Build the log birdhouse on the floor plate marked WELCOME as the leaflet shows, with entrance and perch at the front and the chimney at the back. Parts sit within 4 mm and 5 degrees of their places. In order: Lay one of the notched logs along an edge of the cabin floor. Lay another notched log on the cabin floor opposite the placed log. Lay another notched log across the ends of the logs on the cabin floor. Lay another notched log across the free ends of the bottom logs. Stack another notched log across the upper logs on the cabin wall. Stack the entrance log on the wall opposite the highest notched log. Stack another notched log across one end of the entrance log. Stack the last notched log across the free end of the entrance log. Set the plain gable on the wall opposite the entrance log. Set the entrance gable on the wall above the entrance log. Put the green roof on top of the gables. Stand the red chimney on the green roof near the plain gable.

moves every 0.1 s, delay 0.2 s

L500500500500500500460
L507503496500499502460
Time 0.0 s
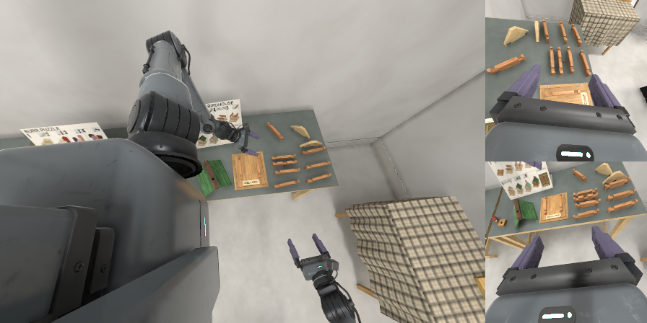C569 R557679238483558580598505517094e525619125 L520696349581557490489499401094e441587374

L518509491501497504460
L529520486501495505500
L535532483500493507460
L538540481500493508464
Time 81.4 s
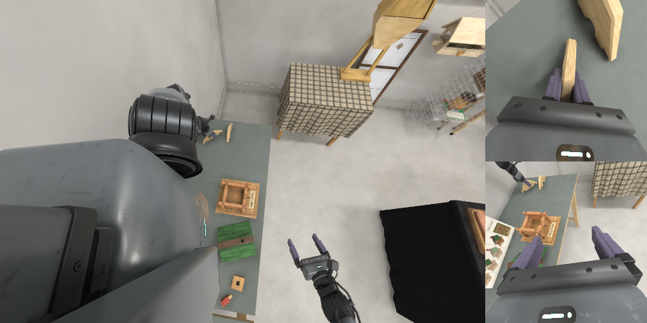C569 R560677238482558580598505518094e528616126 L450748399526594522563501422021e436608361

L513478447499489500500
L514479444499488500500
L515481443499488500500
L514484441500488500500
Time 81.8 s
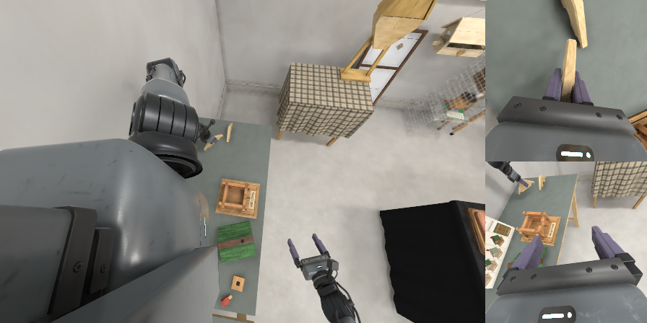C569 R560677238482558580598505518094e528617126 L456737378523594526574500433021e437596368

L514485442500488499500
L514486442500488499500
L515487443500488500500
L515488442500488500500
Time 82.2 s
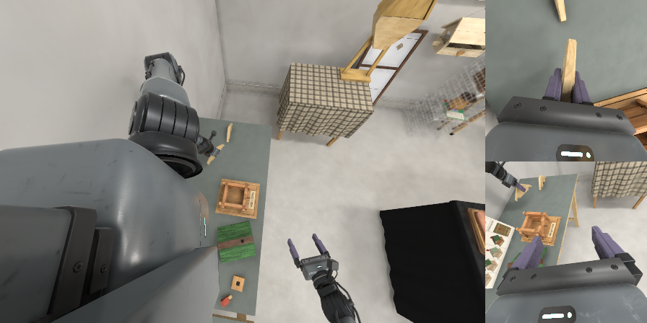C569 R560677238482558580598505518094e528617126 L461731355519594529584500446021e436596367

L515489442500488500500
L514491441500488500500
L514493441500487500500
L513496443500488500500
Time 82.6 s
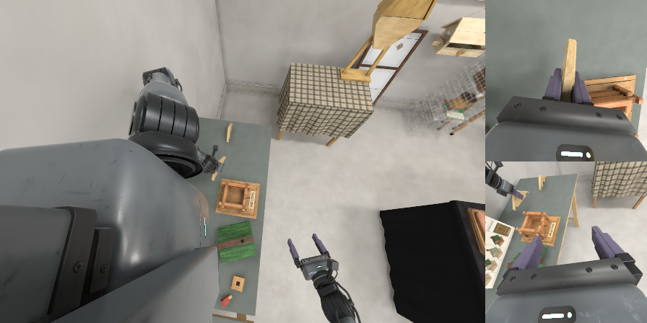C569 R560677238482558580598505518094e528616126 L467725330513594532593500462021e431605360

L513499446500489500500
L511504456500491500500e515542458
L508510469501493500500
L504509485501496500500
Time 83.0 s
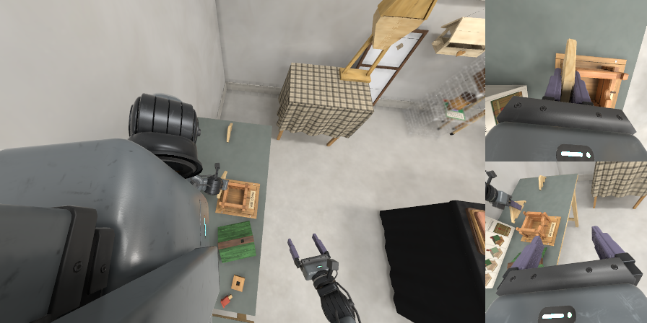C569 R560677238482558580598505518094e528617126 L474723302506594533598500481021e434630339

L502504496
hold
hold
L500500500
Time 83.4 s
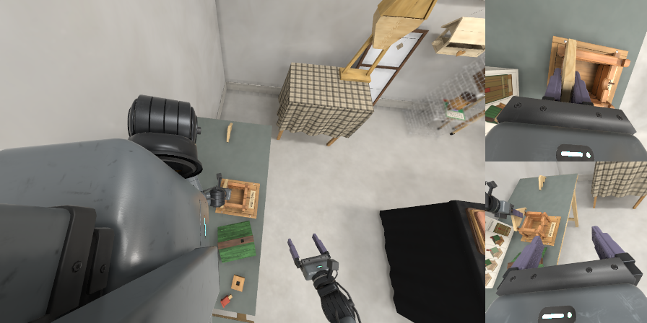C569 R560677238482558580598505518094e528616126 L476726296504594534599500486021e435634333

L500501500
L500504500
L500505500501500500500
L500505500
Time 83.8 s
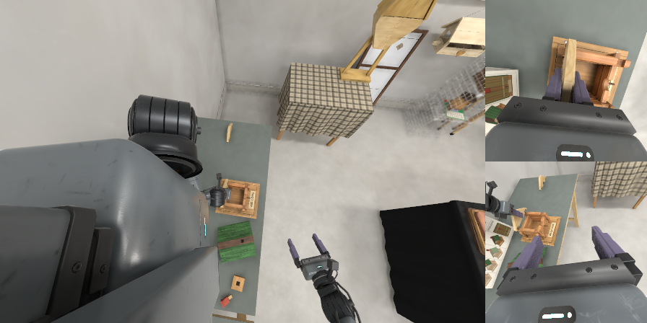C569 R560677238482558580598505518094e528616126 L476727296505594534599500486021e435634333

L500505500
L499505501501500500500
L500505500
L501506499
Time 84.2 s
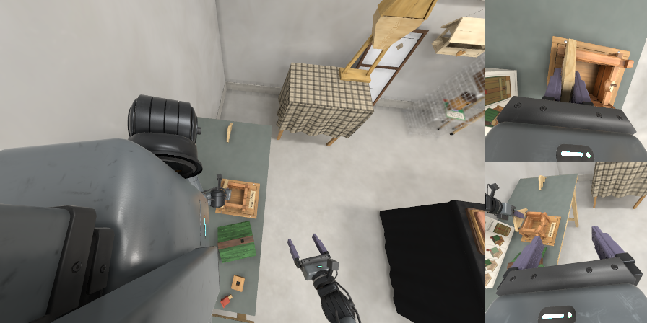C569 R560677238482558580598505518094e528616126 L476729296505593535599501486021e435634332

L500506500
L499505500
L500505500
L500505500
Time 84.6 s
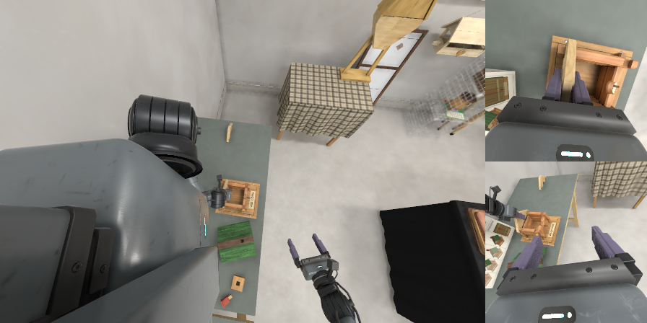C569 R560677238482558580598505518094e528616126 L476731296505593536599501486021e434635331

hold
hold
hold
L499501501501500500514
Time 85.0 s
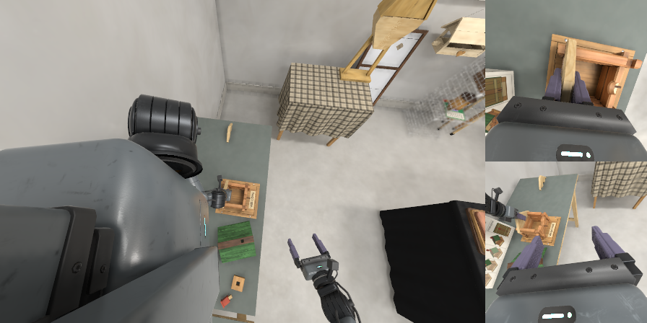C569 R560677238482558580598505518094e528616126 L476733296505593535599500486021e433634330

hold
hold
hold
hold
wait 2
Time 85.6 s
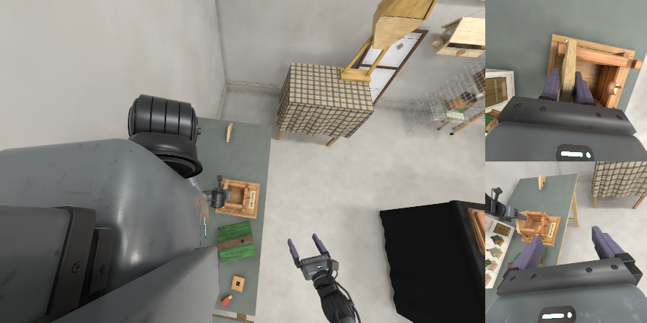C569 R560677238482558580598505518094e528616126 L475733296505593535599500486035e433634330

hold
L501484499
L502470500500500500503
L503473503e501500501
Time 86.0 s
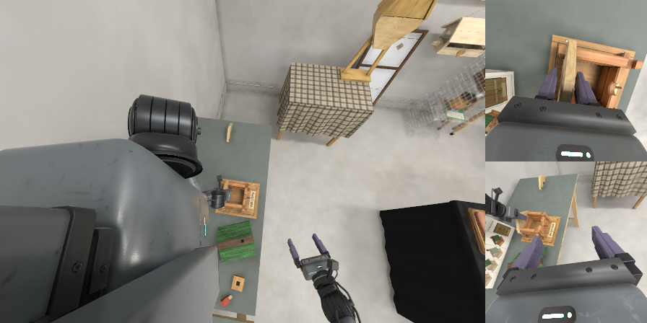C569 R560677238482558580598505518094e528616126 L476733296505593536599500486035e434635330

L505482500499501499500e476498481
L504485501500500500500e452496460
L502485508502500500500e455494458
L501485510e470493468
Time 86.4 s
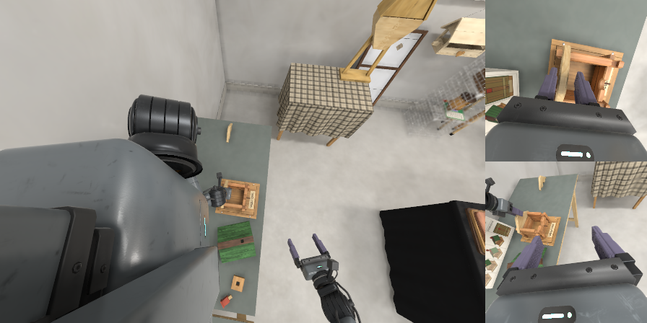C569 R560677238482558580598505518094e528616126 L477722296506594535599500485038e432634329

L504485508e478494472
L513489518502500499500e483496472
L524495536504500499500e490499474
L530500550506500499500e500502489
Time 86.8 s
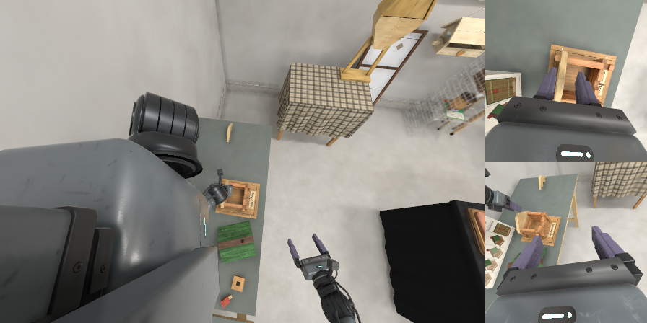C569 R560677238482558580598505518094e528617126 L479715300505593536599500485038e415631311

L528505555506500499500e508503509
L523508557506500499500e508500521
L517510558506500499500e504497520
L510512558505500499500e499495514
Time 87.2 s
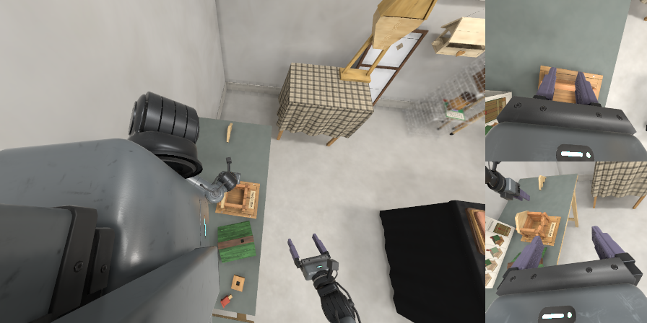C569 R560677238482558580598505518094e528617126 L490716319506590543599500486038e416632310

L504514558505500499500e497495509
L498515558506501498500e496496506
L492515557505501498500e497496505
L486515556505500499500e498496506
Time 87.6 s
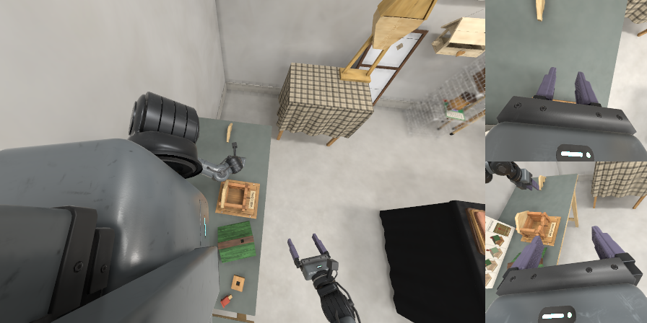C569 R560677238482558580598505518094e528617126 L495722348507585551599501486038e416631317

L483515556505500499500e500497508
L480516554505501499500e501498509
L476516553504500499500e503498510
L476515550504500499500e506499511
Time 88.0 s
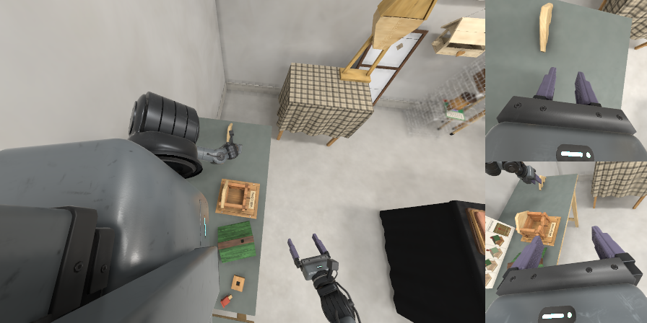C569 R560677238482558580598505518094e528617126 L488729373509581558599500485038e417629321

L478514548504500499500e508500512
L482513541e510501512
L489510532501500500500e511502510
L495506520
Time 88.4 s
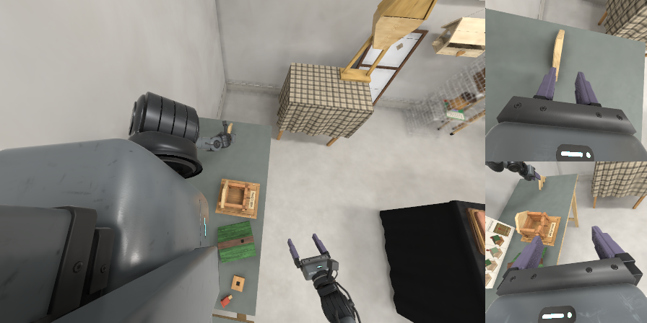C569 R560677238482558580598505518094e528617126 L478736395509578562599500485038e420630326

L498502507
hold
hold
L500502501
